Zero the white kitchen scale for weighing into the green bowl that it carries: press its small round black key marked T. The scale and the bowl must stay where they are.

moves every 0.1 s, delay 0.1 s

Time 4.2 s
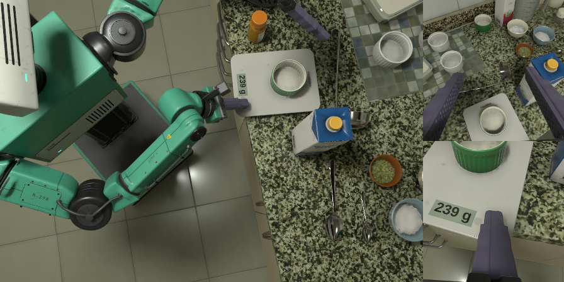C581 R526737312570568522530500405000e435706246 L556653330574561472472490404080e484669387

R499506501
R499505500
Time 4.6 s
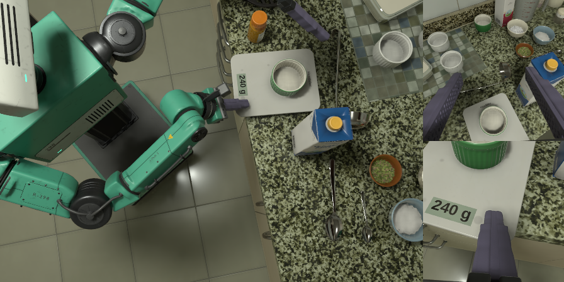C581 R526738312571567522530500405000e435707246 L556653330574561472472490405080e484669387

R499505499
hold
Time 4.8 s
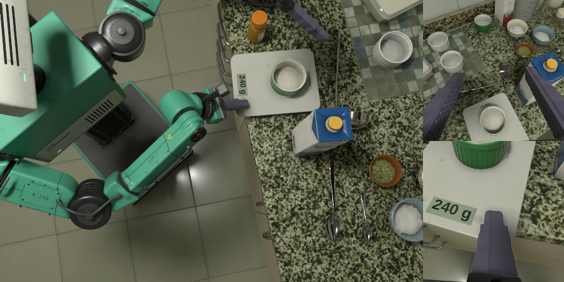C581 R526738312571567523530500405000e435707246 L556653330574561472472490405080e484669387

hold
R498492499
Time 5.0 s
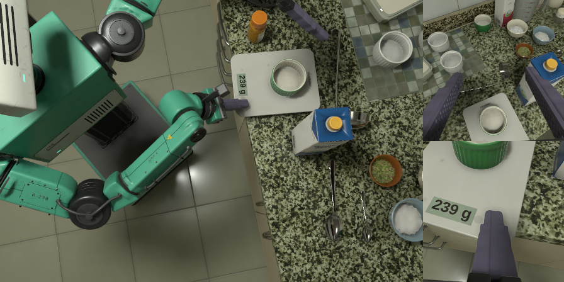C581 R526738312571567522530500405000e435707246 L556653330574561472472490405080e484669387

R497478498499500501540
R493460498500500500540
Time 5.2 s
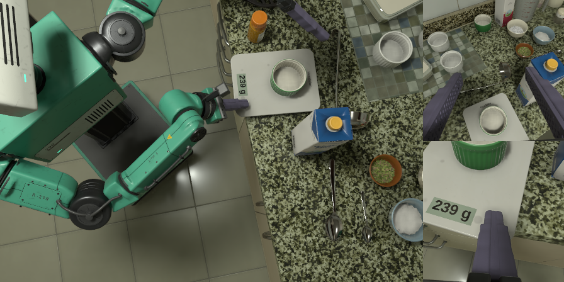C581 R525732312571567522530500405000e435705245 L557654330574561472472490405080e484669387

R487450497500500500540
R481447495500500500540
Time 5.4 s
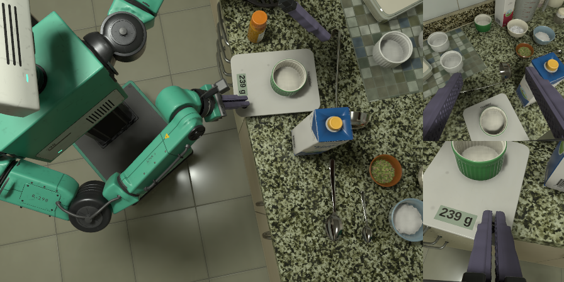C581 R522721311571567522530500405043e436702243 L557653330574561472472490405080e484669387

R477450494500500500540e503472488
R475456493500500500537e501473487
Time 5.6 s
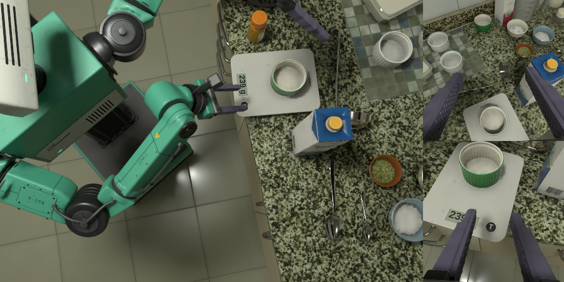C581 R519713310571567522530500405072e437696241 L556653330574561472472490405080e484669387

R475462492
R478471493
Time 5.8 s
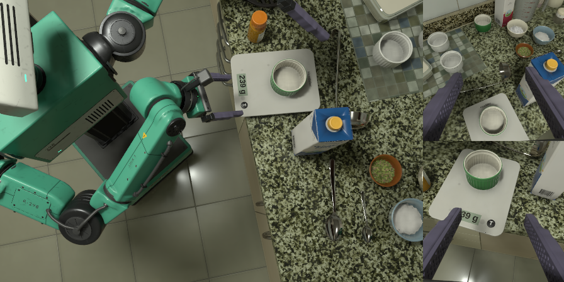C581 R514705308571567522530500405080e436692238 L556653330574561472472490405080e484669387

R482479495
R489489497
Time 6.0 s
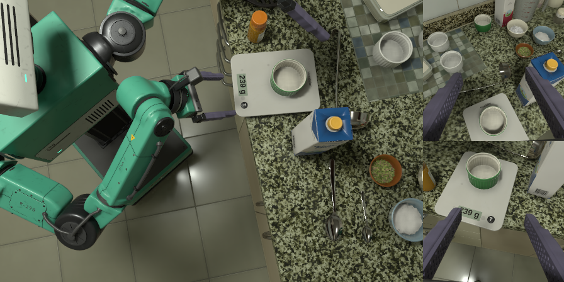C581 R510700307571567523530500405080e436690236 L556653330574561472472490405080e484669387

hold
R499499500
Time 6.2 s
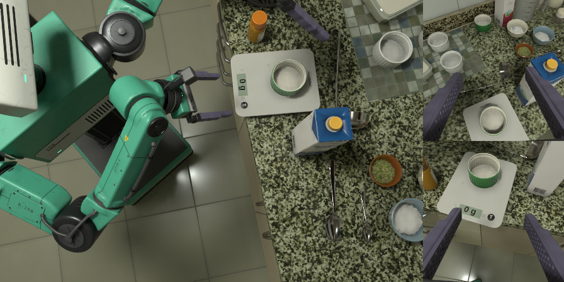C581 R509700307571567522530500405080e435690236 L556653330574561472472490405080e484669387

hold
hold
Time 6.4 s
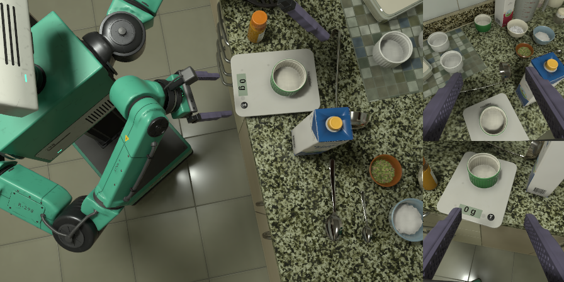C581 R509700307571567522530500405080e435690236 L557653330574561472472490405080e484669387

hold
hold
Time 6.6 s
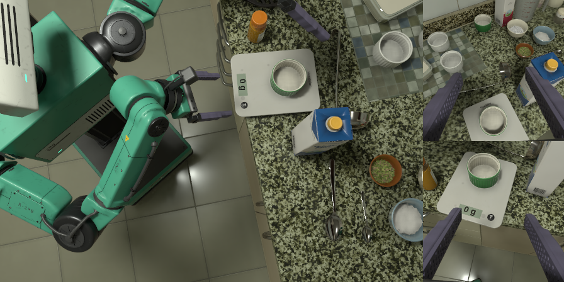C581 R509700307571567522530500405080e435690236 L556653330574561472472490405080e484669387

hold
hold
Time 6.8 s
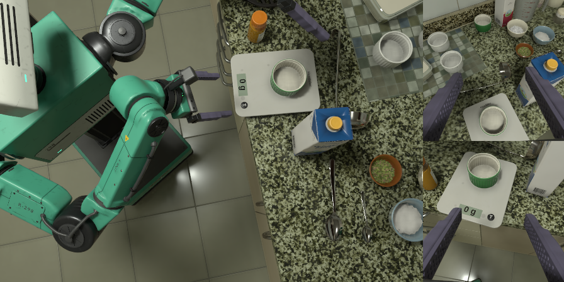C581 R509700307571567522530500405080e435690236 L556653330574561472472490405080e484669387

hold
hold
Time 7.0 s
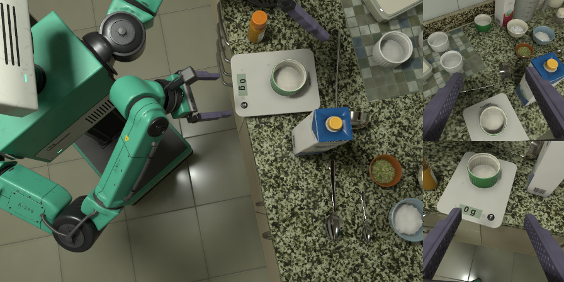C581 R509700307571567522530500405080e435690236 L556653330574561472472490405080e484669387

hold
hold
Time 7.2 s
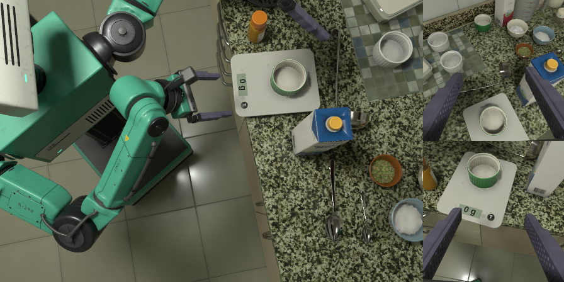C581 R509700307571567522530500405080e435690236 L556653330574561472472490405080e484669387

hold
hold
